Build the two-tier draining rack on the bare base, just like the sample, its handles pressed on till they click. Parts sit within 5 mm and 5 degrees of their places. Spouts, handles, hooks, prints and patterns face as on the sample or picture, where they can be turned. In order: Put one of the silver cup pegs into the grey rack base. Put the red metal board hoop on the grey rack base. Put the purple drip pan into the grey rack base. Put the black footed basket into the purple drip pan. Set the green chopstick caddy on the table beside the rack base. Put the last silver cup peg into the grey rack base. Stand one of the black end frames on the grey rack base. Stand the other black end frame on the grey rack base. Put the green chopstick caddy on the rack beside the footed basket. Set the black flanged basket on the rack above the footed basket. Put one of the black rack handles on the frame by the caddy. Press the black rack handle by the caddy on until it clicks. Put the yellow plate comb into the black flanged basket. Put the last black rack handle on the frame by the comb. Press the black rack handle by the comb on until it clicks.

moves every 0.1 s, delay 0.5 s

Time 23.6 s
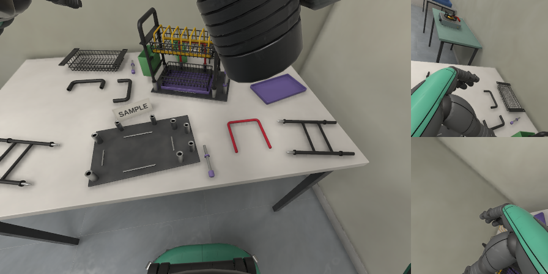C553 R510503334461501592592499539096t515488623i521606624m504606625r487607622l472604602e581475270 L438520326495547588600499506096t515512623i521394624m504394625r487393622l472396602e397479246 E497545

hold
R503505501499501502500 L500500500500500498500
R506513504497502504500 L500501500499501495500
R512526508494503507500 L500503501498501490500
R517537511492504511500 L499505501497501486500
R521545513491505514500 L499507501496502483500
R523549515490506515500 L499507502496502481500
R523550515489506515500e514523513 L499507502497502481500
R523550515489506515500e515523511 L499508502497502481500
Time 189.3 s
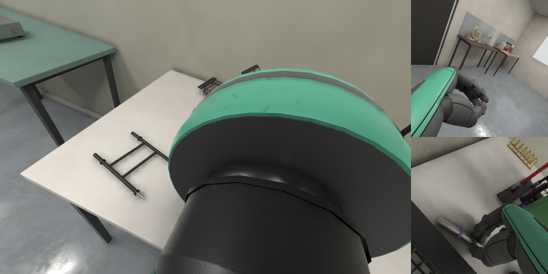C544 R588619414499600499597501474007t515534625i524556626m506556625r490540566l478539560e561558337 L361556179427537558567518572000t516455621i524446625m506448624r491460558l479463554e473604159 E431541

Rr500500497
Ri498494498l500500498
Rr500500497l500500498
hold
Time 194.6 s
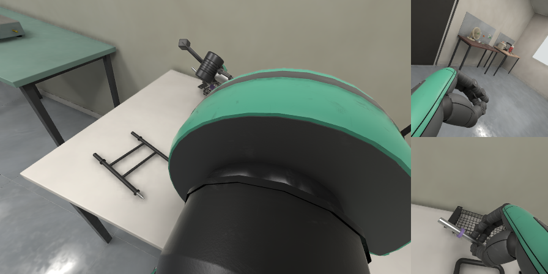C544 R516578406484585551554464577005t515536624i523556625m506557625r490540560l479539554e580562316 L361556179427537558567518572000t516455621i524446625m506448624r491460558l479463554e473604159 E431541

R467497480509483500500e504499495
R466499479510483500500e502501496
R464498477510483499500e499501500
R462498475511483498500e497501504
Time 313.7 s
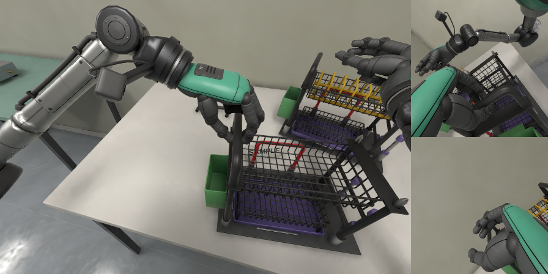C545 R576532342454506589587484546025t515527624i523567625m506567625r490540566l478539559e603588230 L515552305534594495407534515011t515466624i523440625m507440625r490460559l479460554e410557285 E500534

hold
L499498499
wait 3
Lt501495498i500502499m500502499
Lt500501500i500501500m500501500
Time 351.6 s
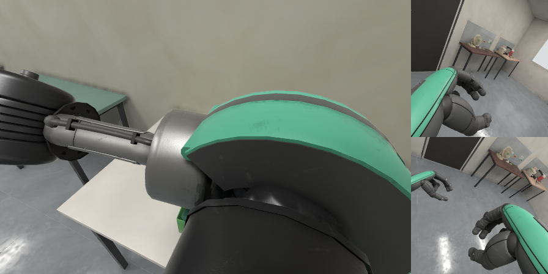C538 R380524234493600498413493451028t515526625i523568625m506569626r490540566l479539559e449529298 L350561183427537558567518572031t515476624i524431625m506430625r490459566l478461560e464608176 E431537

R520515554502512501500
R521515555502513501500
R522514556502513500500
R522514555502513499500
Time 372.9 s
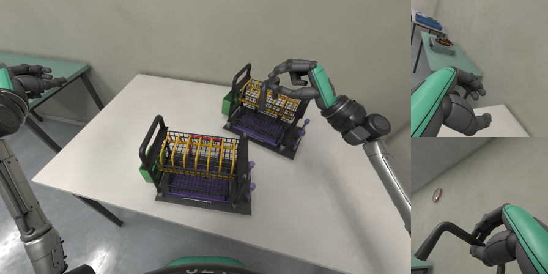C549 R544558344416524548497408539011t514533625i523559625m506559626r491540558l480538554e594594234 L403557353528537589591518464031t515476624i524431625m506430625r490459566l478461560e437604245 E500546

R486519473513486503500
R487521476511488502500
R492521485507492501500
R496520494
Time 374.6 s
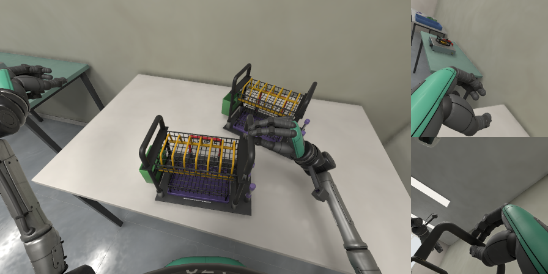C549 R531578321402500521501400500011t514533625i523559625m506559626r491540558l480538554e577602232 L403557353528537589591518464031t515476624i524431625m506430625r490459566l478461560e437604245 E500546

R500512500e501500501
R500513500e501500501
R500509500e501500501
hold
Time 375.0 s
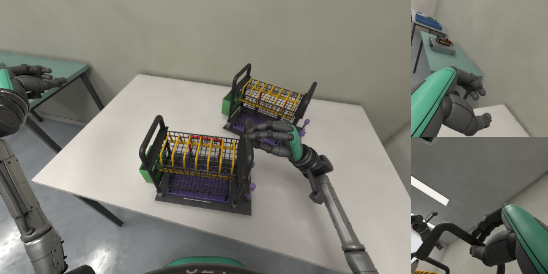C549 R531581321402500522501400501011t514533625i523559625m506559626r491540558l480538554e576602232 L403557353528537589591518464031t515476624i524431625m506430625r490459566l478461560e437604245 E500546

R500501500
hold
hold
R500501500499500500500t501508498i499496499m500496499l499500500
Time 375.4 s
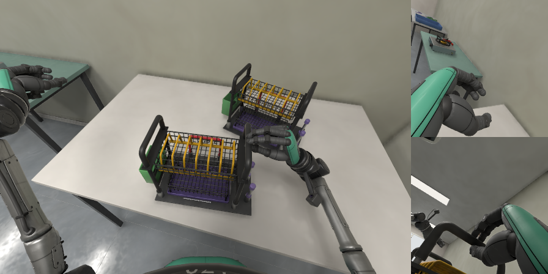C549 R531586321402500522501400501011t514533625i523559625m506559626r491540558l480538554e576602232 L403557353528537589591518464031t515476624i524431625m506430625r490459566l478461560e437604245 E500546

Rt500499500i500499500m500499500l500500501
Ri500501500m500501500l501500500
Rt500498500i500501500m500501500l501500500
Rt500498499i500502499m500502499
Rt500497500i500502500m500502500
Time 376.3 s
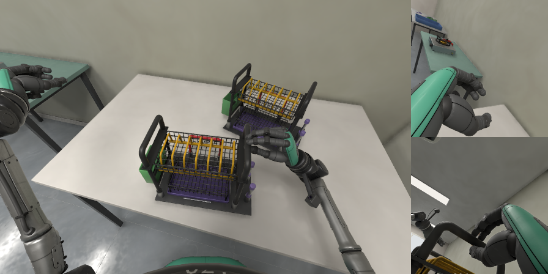C549 R531586321402500522501400502015t514531625i524562626m507562626r491540558l479538554e576602232 L403557353528537589591518464031t515476624i524431625m506430625r490459566l478461560e437604245 E500546

Rr500499503l500500501
Rt501500500r500500502l500500501
Rr500500502
Rl500501501
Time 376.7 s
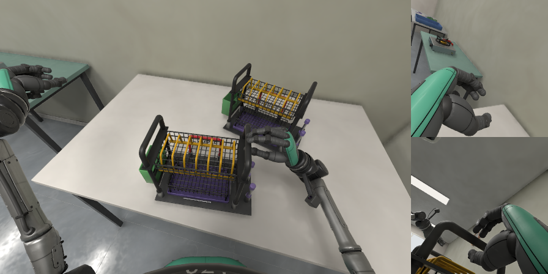C549 R531587321402500522501400502031t514524625i524570625m507570625r491540560l479538556e576602232 L403557353528537589591518464031t515476624i524431625m506430625r490459566l478461560e437604245 E500546

R500499500500500498500r500500502
R500499500499500495500l500501501
R500498499499500491500
R499498498498500487500
R499497498497499484500
R499497497496499482500
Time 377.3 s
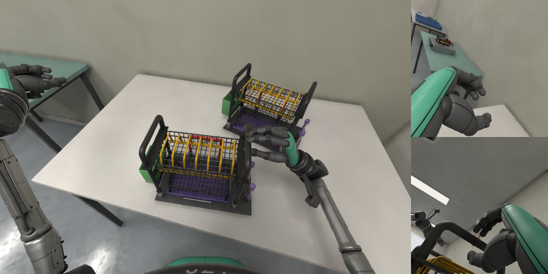C549 R531587321402500522501400502032t515523625i524570626m507570625r490540565l479538558e577602232 L403557353528537589591518464031t515476624i524431625m506430625r490459566l478461560e437604245 E500546

R499497497496500481500
R498497497497500481500e530484499
R498497498497499481500
R498497498496499481500
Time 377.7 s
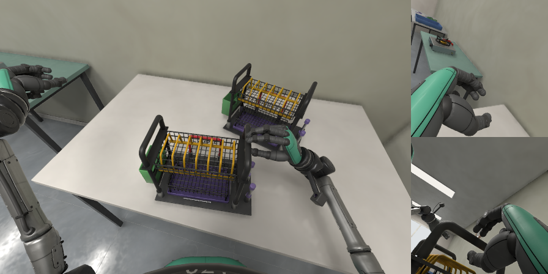C549 R531586320403514521486401505032t515523625i524570626m507570625r490540566l478539559e583600230 L403557353528537589591518464031t515476624i524431625m506430625r490459566l478461560e437604245 E500546

R498497498496500481500
R498497498497500481500
R498499497497500481500
R496501496496499481500
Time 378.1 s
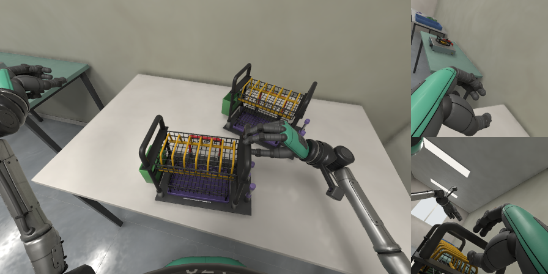C549 R530586319410540519461408510032t515523625i524570626m507570625r490540566l478539559e594594230 L403557353528537589591518464031t515476624i524431625m506430625r490459566l478461560e437604245 E500546

R495503496496499480500
R495503497497499481500
R496504496497500481500e517476517
R496504496497500481500e514477518
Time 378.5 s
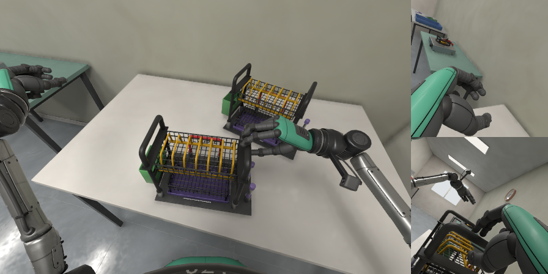C549 R530586319422561515440421514032t515523625i524570626m507570625r490540566l478539559e602588232 L403557353528537589591518464031t515476624i524431625m506430625r490459566l478461560e437604245 E500546

R496504497497500483500e509482518
R496504498497500486500
R497507498498500491500
R497510499
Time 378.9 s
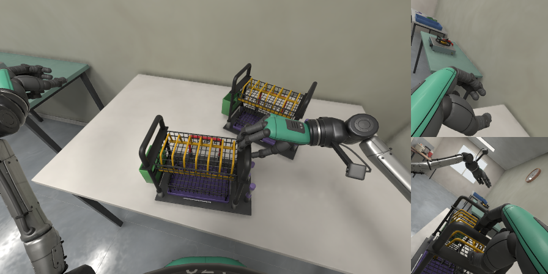C549 R528588317444582509419443517032t515523625i524570626m507570625r490540566l478539559e612577239 L403557353528537589591518464031t515476624i524431625m506430625r490459566l478461560e437604245 E500546

R498513499500500499500
R499518499
R500519499
R500518499497499499500r500499502
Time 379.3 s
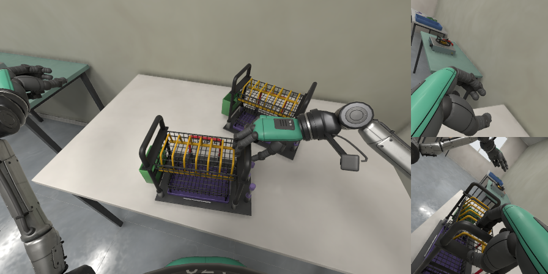C549 R527590316464593505409463519032t515523625i524570626m507570625r490540566l478539559e615572246 L403557353527537589591518464031t515476624i524431625m506430625r490459566l478461560e437604245 E500546

Rr500499502
R501501502499500500500t500501500r500499503
hold
Rr500498503
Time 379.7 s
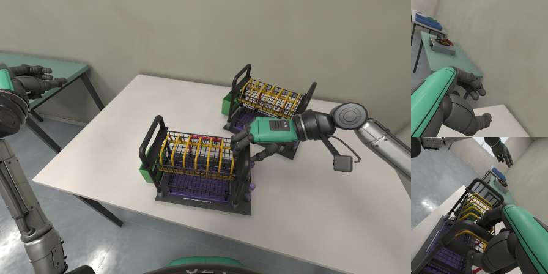C549 R527592317465593508408464518032t515523625i524570626m507570625r490541563l478539559e614572246 L403557353528537589591518464031t515476624i524431625m506430625r490459566l478461560e438604245 E500546

Rr500499502
R500502500499500501500
R500501500r500499502
R500500501
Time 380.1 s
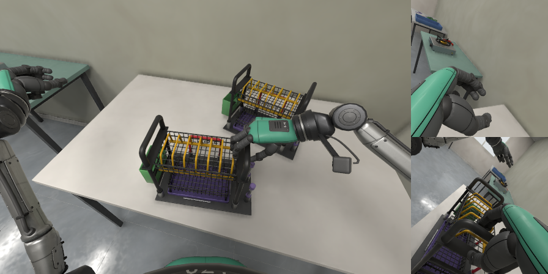C549 R527591317466594509408465517032t515523625i524570626m507570625r490541565l478539559e615572246 L403558353528537589591518464031t515476624i524431625m506430625r490459566l478461560e438604245 E500546

R500499501t500503500i500497500m500498500r500500501
R500494501498499500500i500498500m500499500r500501500
R500487501497499499500t500508498i500496499m499497499r500501498l501500499
R502483504t501513496i499493498m499494498r500500497l501500497
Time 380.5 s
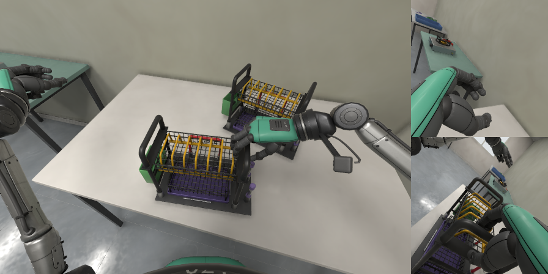C549 R527591317465593509408464517031t515524625i524570626m507570625r490540566l478539559e615572246 L403557353528537589591518464031t515476624i524431625m506430625r490459566l478461560e437604245 E500546

R504484507t501515496i499492498m500492498r500500497
R504490506499500500500t500495501i500502501m500502501r500500501l500500502
Rm500502502l500500502
Rt499490502i501504501
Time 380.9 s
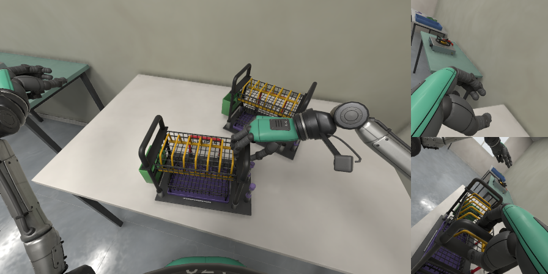C549 R527590317465593508408464517028t515526625i524568626m507569625r490540567l478539559e614572246 L403557353528537589591518464031t515476624i524431625m506430625r490459566l478461560e437604245 E500546

R500500500t499496501i501501500l500500501
Rt500499501
Rt500501500
hold
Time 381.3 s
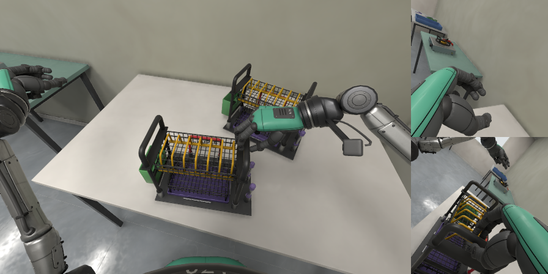C549 R528585319466594505408466518014t516535622i523563624m506564624r490540564l479539557e614571250 L403557353528537589591518464031t515476624i524431625m506430625r490459566l478461560e437604245 E500546

Rt500502500i500499500m500499500
Rt500505500i500495500m500495500
hold
Rt500505500i500495500m500495500
Rt500504500i499495500m500495500
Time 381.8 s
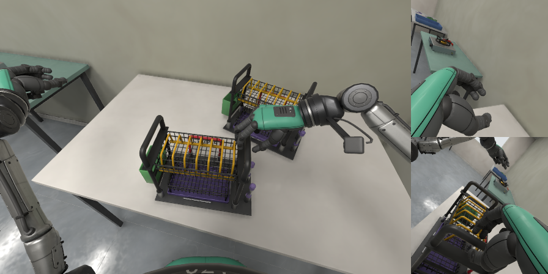C549 R528584319466594505408466518024t515527624i524567625m506566625r490540566l479539560e614571250 L403557353528537589591518464031t515476624i524431625m506430625r490459566l478461560e437604245 E500546

Rt500504500i500495500m500495500
Rt500499500m500500499
Rt500505498i499498499m500498498r500500499
Rt501510497i499497499m500496498r500500497l500500498
Rt501514496i499496498m500494498l501500497
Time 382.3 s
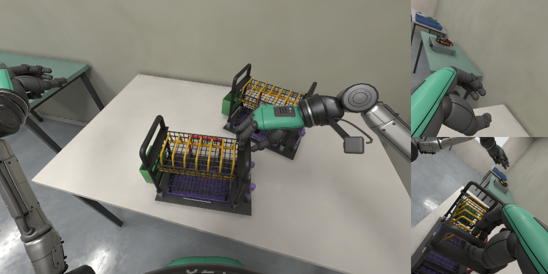C549 R528584319466594505408466518014t515532625i524561626m506561626r490540566l479539560e614571250 L403557353528537589591518464031t515476624i524431625m506430625r490459566l478461560e437604245 E500546

Ri499495498r500500497
Ri499494498r500500497l501501497
Rr500500497
Rr500500497l500500498
Rr500500497l500500498
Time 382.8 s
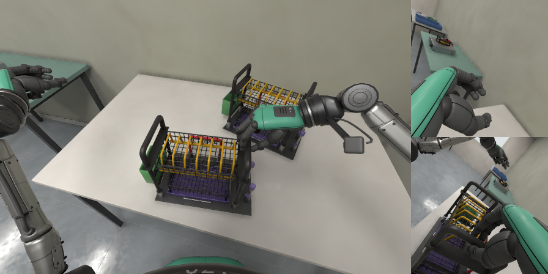C549 R528584319466594505408466518012t515532624i524559626m506560625r490540565l478539559e614571250 L403557353528537589591518464031t515476624i524431625m506430625r490459566l478461560e437604245 E500546

hold
Rr500501497l500501498
R500498500
hold
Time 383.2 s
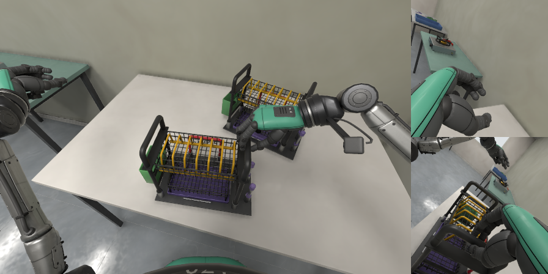C549 R528584319466594505408466518011t515533624i524559625m506560625r490540561l479540555e614571250 L403557353528537589591518464031t515476624i524431625m506430625r490459566l478461560e437604245 E500546

Rr500501499l500501499
hold
hold
Rt501508498i499497499m500496499
Rt500502500i500499500m500499500
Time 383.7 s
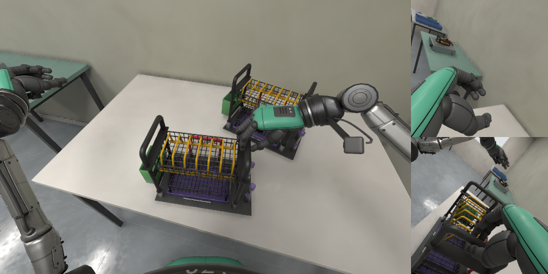C549 R528584319466594505408466518011t515533624i524559625m506560625r490541557l478541552e614571250 L403557353528537589591518464031t515476624i524431625m506430625r490459566l478461560e437604245 E500546

Rt500499500i500501500m500501500
Rt500499500i500502500m500502500
R500499500t500499500i500502500m500502500
Rt500498500i500503500m500503500
Rt500494500i500507500m500507500r500499502l500499502
Rt500493500i500508500m500508500l500498504
Rr500499506l500499503
Rr500499504l501498503
Rl501499503
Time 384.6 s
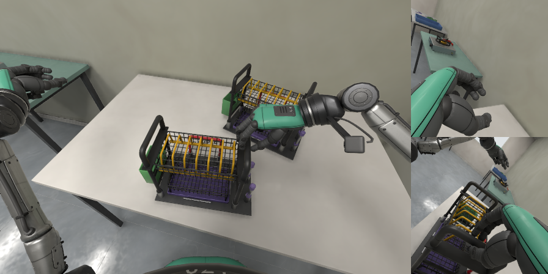C549 R528584319466594505408466518016t515531625i524561626m506562626r490541557l478541552e614571250 L403557353528537589591518464031t515476624i524431625m506430625r490459566l478461560e437604245 E500546

Rr500500502l501499503
Rr500500502
Rl500500502
Rr500500502
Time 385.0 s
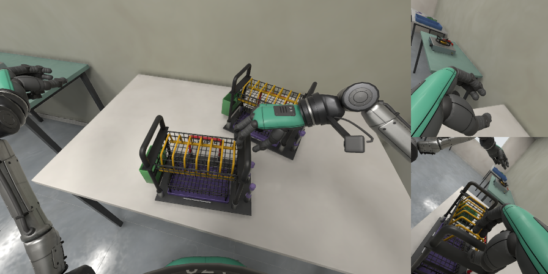C549 R528584319466594505408466518029t515525625i524569626m507569626r491540559l478540555e614571250 L403557353528537589591518464031t515476624i524431625m506430625r490459566l478461560e437604245 E500546

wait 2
R503493500t500498500i500503500m500502500r499501501
R506485498t500492500i500508500m500508500
R509478489t500487500i500513500m500513500
R511476478t500483500i500516500m500517500
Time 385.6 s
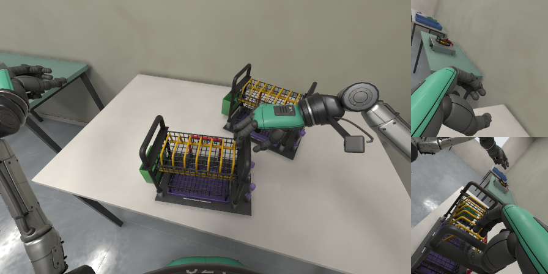C549 R528584319466594505408466518031t515524625i524570626m507570626r491540565l479539559e614571250 L403557353528537589591518464031t515476624i524431625m506430625r490459566l478461560e437604245 E500546

R513477467t500482499i500517499m500517499
R512479460t500482499i500518499m500518499
R510482459t500482498i499514500m500518499
R508485464499499500500i499509500
R507489473i500506499
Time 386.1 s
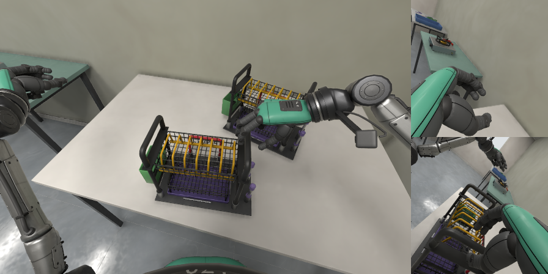C549 R530579317466594505408465518045t515517625i524577626m507577626r490540566l479539559e616569249 L403557353528537589591518464031t515476624i524431625m506430625r490459566l478461560e437604245 E500546

R506493482
R503496491
hold
hold
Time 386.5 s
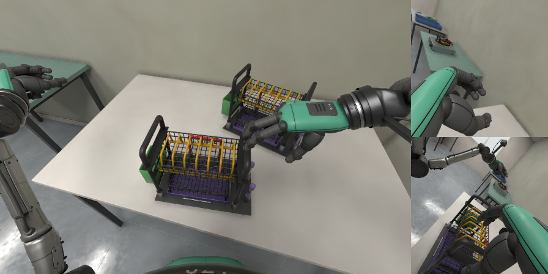C549 R535570303466594506408465518090t515494624i524600625m507600625r490540566l479539559e622560237 L403557353528537589591518464031t515476624i524431625m506430625r490459566l478461560e437604245 E500546

R500500500
hold
hold
hold
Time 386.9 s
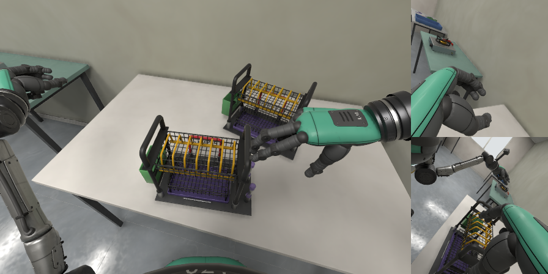C549 R537567294466594505408465518096t515488623i524606624m507606625r490540566l479539559e621564230 L403557353528537589591518464031t515476624i524431625m506430625r490459566l478461560e437604245 E500546

hold
hold
hold
hold
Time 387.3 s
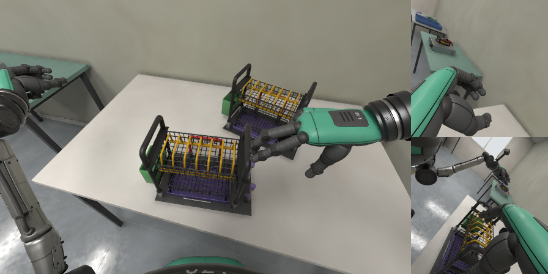C549 R537567294466594505408466518096t515488623i524606624m507606625r490540566l479539559e621564230 L403557353528537589591518464031t515476624i524431625m506430625r490459566l478461560e437604245 E500546

hold
hold
hold
hold
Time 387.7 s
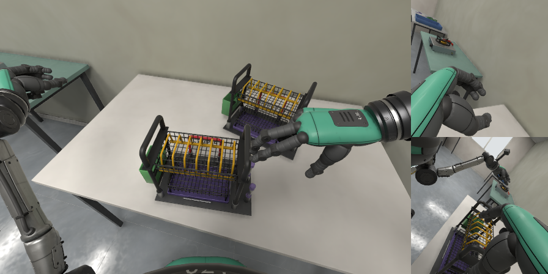C549 R537567294466594505408466518096t515488623i524606624m507606625r490540566l479539559e621564230 L403557353528537589591518464031t515476624i524431625m506430625r490459566l478461560e437604245 E500546

hold
hold
hold
hold
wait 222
done
